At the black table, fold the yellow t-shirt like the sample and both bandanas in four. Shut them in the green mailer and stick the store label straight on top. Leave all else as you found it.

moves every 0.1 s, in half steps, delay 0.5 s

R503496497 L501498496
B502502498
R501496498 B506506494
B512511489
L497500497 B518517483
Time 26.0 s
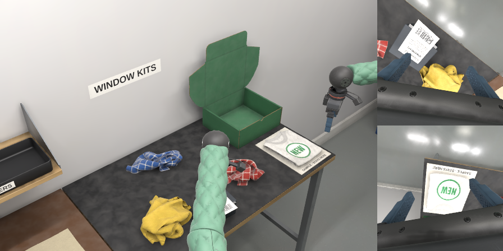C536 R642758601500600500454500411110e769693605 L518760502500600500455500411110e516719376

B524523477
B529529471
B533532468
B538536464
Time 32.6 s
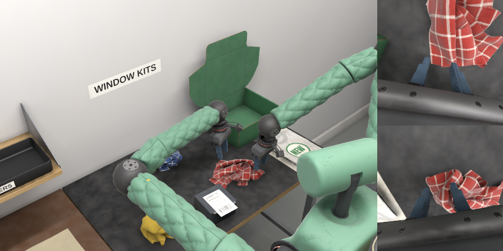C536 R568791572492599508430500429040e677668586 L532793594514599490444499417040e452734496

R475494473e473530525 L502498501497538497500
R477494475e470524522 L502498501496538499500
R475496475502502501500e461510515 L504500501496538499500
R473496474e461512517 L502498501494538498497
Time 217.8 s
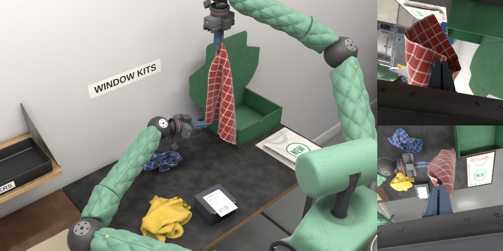C536 R524672601500600500574500567002e637673594 L514751592583528548450500587001e422752449

B476463501
L515494501 B471455500
B468450500
B469452500
B473459500
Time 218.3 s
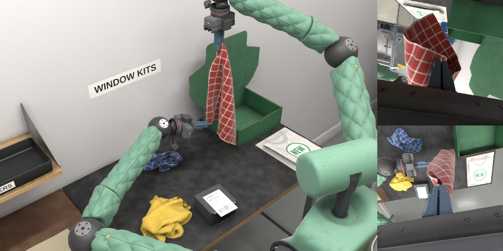C536 R526672601501600500574500567002e644673595 L516751592583527548450500587001e429752450

B479468500
B488481500
hold
hold
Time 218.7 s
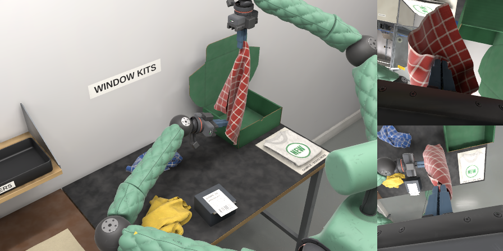C536 R551671604500600500574501567002e666673597 L541750595583528548450499587001e451752452

hold
hold
hold
R505496497 L503496497
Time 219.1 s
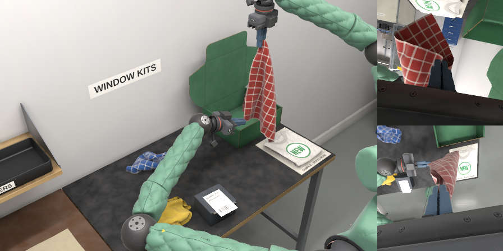C536 R563672605500600499574501567002e675673598 L553751596583528548450500587001e462753453

hold
hold
hold
hold
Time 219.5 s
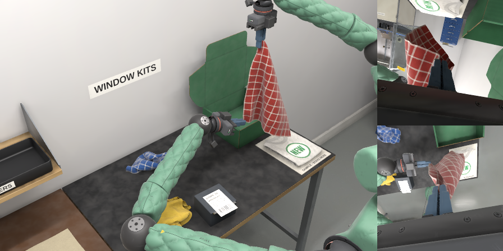C536 R563672605500600500574500567002e677673598 L553751597583528548450500587001e462752453

hold
hold
hold
hold
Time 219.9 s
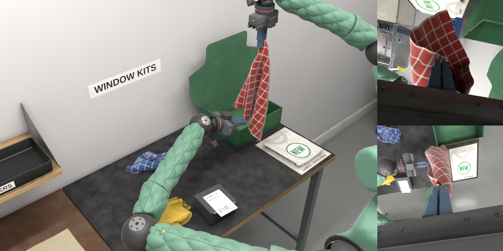C536 R563672605500600499574500567002e676673599 L553751596583528548450500587001e462752453

hold
hold
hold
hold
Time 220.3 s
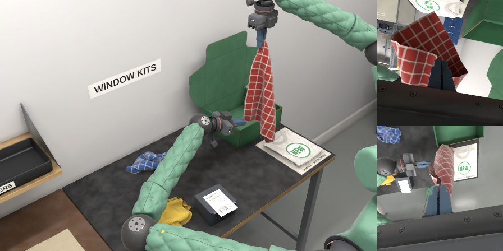C536 R563672605500600500574500567002e676673599 L553751596583528548450500587001e462752453

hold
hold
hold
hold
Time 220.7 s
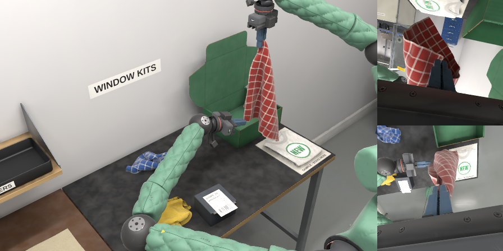C536 R563672605500600499574500567002e676673599 L553751596583528548450500587001e462752453

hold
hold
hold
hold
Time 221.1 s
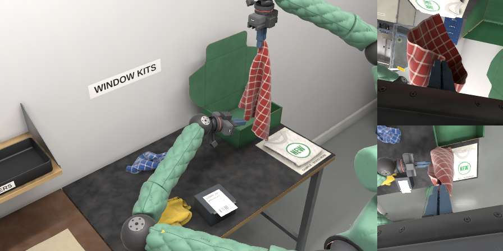C536 R563672605500600500574500567002e676673599 L553751596583528548450500587001e462752453

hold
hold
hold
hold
